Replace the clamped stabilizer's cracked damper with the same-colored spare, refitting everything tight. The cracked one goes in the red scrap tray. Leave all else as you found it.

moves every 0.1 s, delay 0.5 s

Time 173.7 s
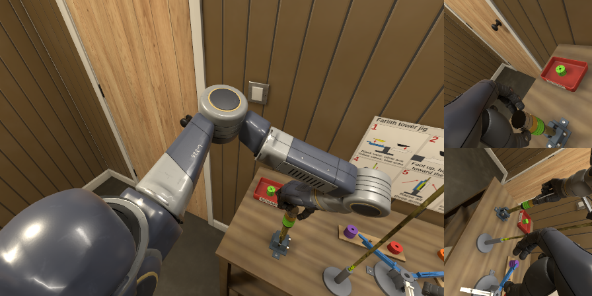C539 R603618268526592529426500567044t515517624i523576625m506576625r490540566l478539560e598618182 L548625328500600500559500420034t515478624i524429625m506428625r490460566l478461560e496552333

Lt500491499i499504499m500502499l501500499
Lt501483497i499509498m500505498r500500497l501500497
L499500499500505500500t501488498i499507498m500504498e500492498
L498499500500516500500t501488497i499507498m500506498r500500497e494486499
L498499500500529500500t501487496i499509497m499507497r500500497l501500497
L498499500500542500500t501485496e473486508
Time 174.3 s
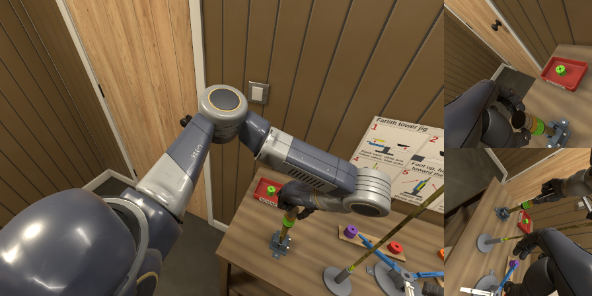C539 R603618268526592529426500567044t515517624i523576625m506576625r490540566l478539560e598618182 L548625328500600500559500419028t515477624i524433626m506435626r490460566l478461560e496552333

L498499500500551499500r500500497e463484509
L498499500500553499500t501484496i499509498r500499497l500500498
L498499500500553500500t501483495i499510497m500507497l500500498
L498499499500552500500t501481495i498511497m500508497r500499498e444508511
L498499499500549499500t501479493i498513496m500509496r500499498l500499498e442521510
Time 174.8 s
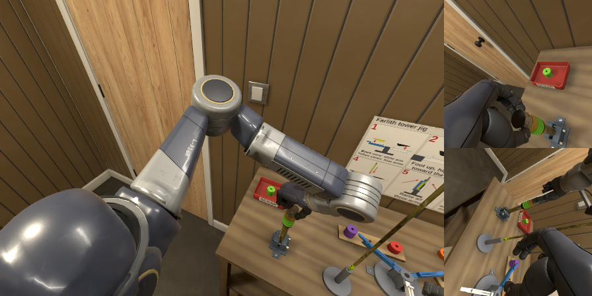C539 R603618268526592529426500567044t515517624i523576625m506576625r490540566l478539560e598618182 L548625328499600500530500405024t515474624i524435625m506435625r490460562l479461556e493548333

L498499499499544499500t501479494e450526506
L498499499499540500500
L498499499500537500500m500510496r499499499l500499499e473511499
L498499499500534499500
L498499499499531499500
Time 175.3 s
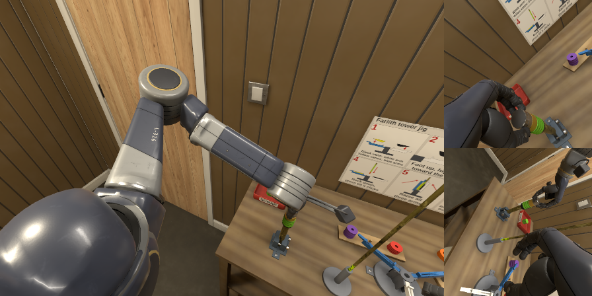C539 R603619268526592529426500567044t515517624i523576625m506576625r490540566l478539560e598618182 L548626328499600501436500423023t516474624i524434625m506435625r490459558l479461553e468545339

L498499500499531500500t501481494r500498499l500499500
L498499500499533500500
L498499499499535500500
L498499499499537500500
L498499499499543501500e524528504
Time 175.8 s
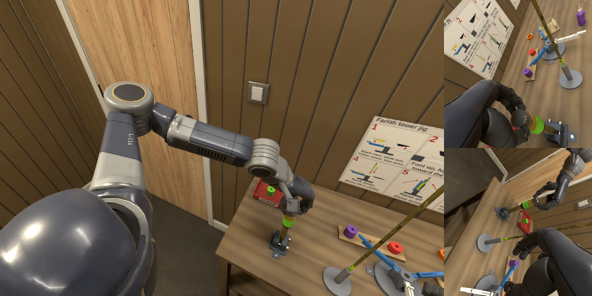C539 R603618268526592529426500567044t515517624i523576625m506576625r490540566l478539560e598618181 L548626328500600501401500485023t515473624i524434625m506435625r490458556l478459551e448553340

L498499499499550501500
L498499499499553501500e549510503
L497499499499554501500
L497499499499554500500t502483495i498513496m500510496e557497496
L497499499499550500500t503481494i497514496m500511496
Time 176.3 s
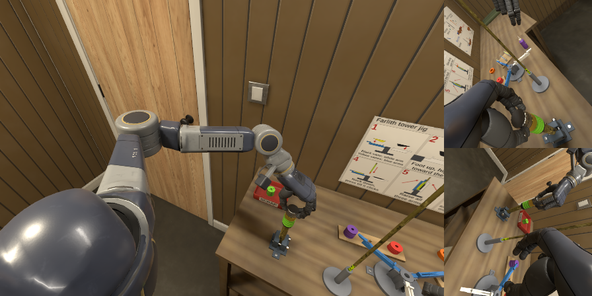C539 R603618268526592529426500567044t515517624i523576625m506576625r490540566l478539560e598618182 L548626328501600501413500550023t515473624i524434625m506434625r490457556l478458551e448569341

L497499499500531500500t502487497i498510498m500507498
hold
L497499500500502500500
Lt502483496i498510497m500507497
Lt503481494i498511496m500509496
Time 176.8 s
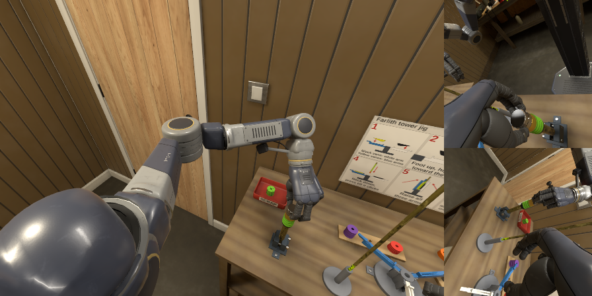C539 R603618268526592529426500567044t515517624i523576625m506576625r490540566l478539560e598618182 L548626328500600500495500600023t514473624i524434625m506434625r490457556l478458551e473574342

L498500500500500500500t504478494i498512496m500510496
hold
Lt504479494
hold
Lt503482495i499511497m500508497
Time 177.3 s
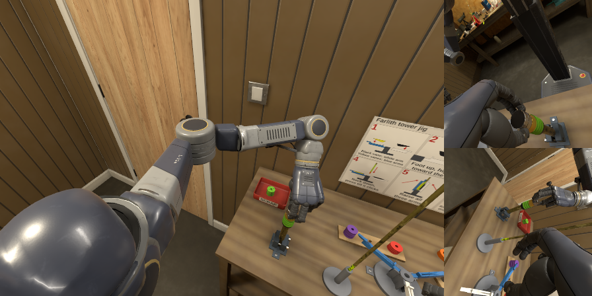C539 R603618268526592529426500567044t515517624i523576625m506576625r490540566l478539560e598618182 L548626328500600499514501599024t514474624i523435626m506435625r490457556l478458551e481574340

L498499500500497500500t501492499i500505499m500503499
L497499500500493500500t500501500i500499500m500499500
L497499500500483500500t500502500i499498500m500498500
L498499500500473500500t501503500i499497500m500497500e475502505
L498499500500462500500t501504500i499496500m500497500
L498499500501452500500t501505500i500493500m500495500r500502504l501502502e453503504
L499499500500448499500t501503500i500495500l500501503
L499499499500448499500t501501500m500497500r500502507l501502506e452493498
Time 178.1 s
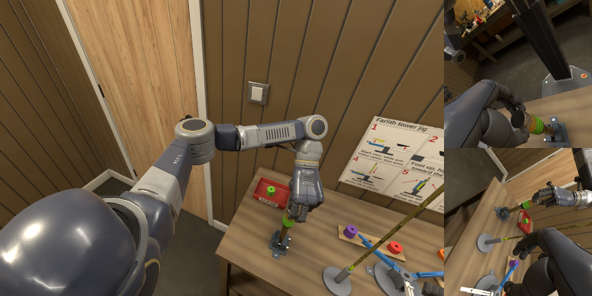C539 R603618268526592529426500567044t515517624i523576625m506576625r490540566l478539560e598618182 L548626328500600499510501599025t513475624i524435626m506434625r490457556l478458551e480574341

L499499498500452499500r500500504l500500504
L500499499500456499500i501500500r500500504e474471497
Re500500501 L500499499500460499500r500500502l500500502e486458496
L499500499500465500500m500501500r500500502
L499500498499468500500r500500502
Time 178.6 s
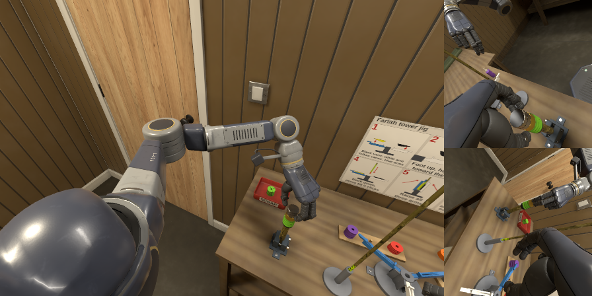C539 R603618268526592529426500567044t515517624i523576625m506576625r490540566l478539560e598618181 L548625328499600500439499579037t514480624i523427626m506428626r490458558l478460553e459575342

L500499498499470500500l501500501e508476497
L500500498500469500500r500501501e507502502
L500499499500466500500r500501501e511514505
L500498500500464499500l500501501
L500499500501460499500
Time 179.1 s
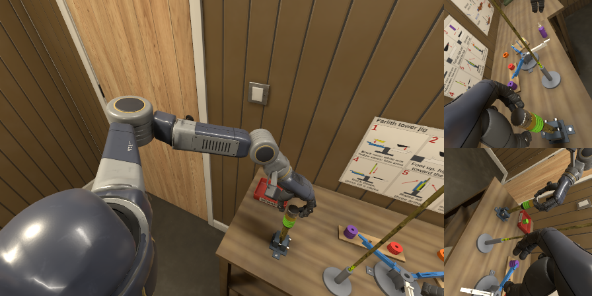C539 R603619268526592529426500567044t515517624i523576625m506576625r490540566l478539560e598619182 L548626328500600501401499511038t515480624i524427626m506426626r490459564l478460558e447558340

L500500500500454500500e544502503
L500499500500450500500
L500499500500448501500e557503496
L499500499500447501500
L498500499500447501500e553505488
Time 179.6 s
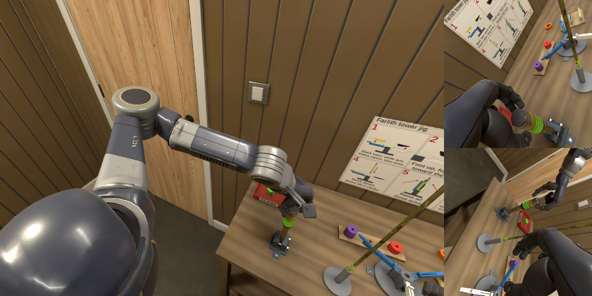C539 R603618268526592529426500567044t515517624i523576625m506576625r490540566l478539560e598618182 L548626328499600500410499457037t515480624i524427626m506427626r490460566l479460559e452556341

L498501498500447501500e549484482
L498500499500447501500e544471477
L499498499500461501500e530478481
L499498499500483500500
hold
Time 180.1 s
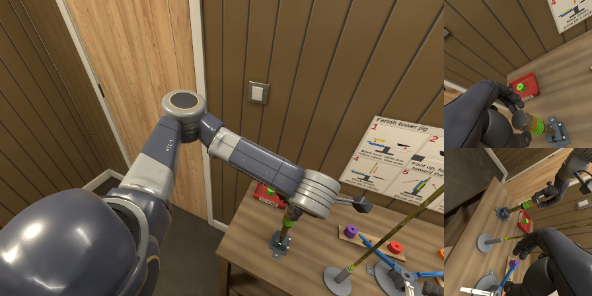C539 R603618268526592529426500567044t515517624i523576625m506576625r490540566l478539560e598618182 L548625328501600500488500401037t515480624i524427626m506427626r490460566l478461560e479558341

hold
hold
hold
L500500499
L501500499
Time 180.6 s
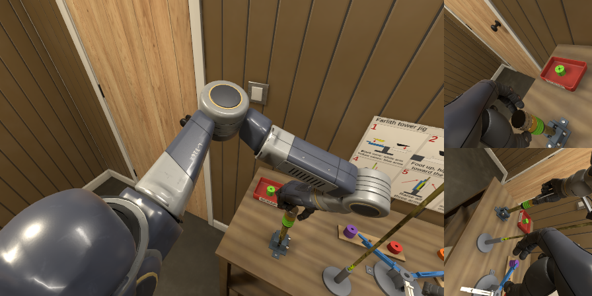C539 R603618268526592529426500567044t515517624i523576625m506576625r490540566l478539560e598618182 L548625328500600500559501419037t515480624i524427626m506427626r490460566l478461560e496550333

hold
hold
Lt500499500i500503500m500501500
Lt500495500i500507500m500506500
hold
